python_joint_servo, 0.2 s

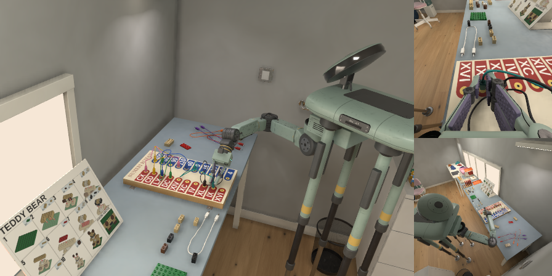R joints 17 81 -87 124 -81 47 -19, 416 450 851, -39 69 -62, 87 49 0, 11. Torso joints 594. Base. Camera -530 1322 1749, 67 -57 -47, -62 -78 7
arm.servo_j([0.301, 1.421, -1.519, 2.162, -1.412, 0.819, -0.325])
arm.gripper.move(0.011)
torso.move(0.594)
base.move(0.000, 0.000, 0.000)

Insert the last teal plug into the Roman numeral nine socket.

arm.servo_j([0.299, 1.422, -1.536, 2.160, -1.424, 0.820, -0.317])
arm.gripper.move(0.000)
